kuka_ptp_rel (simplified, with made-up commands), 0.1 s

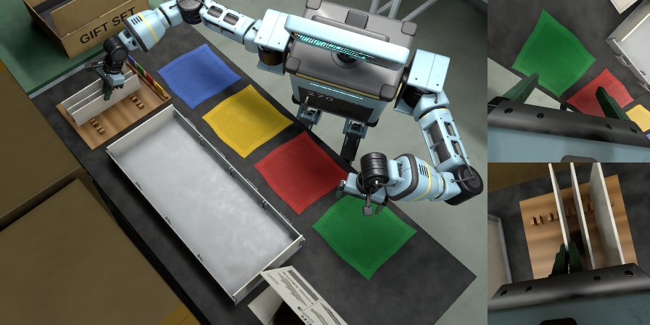R joints 102 107 -92 73 102 -50 -9, 311 -820 73, 41 -22 -88, -46 -89 1, 5. L joints 108 35 -61 107 91 -115 70, 469 170 207, 0 0 -100, 0 -100 0, 110. Torso joints 422. Base. Camera 1140 69 1479, -46 -18 -87, -36 93 0

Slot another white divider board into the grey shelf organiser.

R: PTP_REL {A1 -0.10, A2 0.26, A3 1.90, A4 0.12, A5 -0.61, A6 -1.74, A7 0.23}
R: GRIP(0.0)
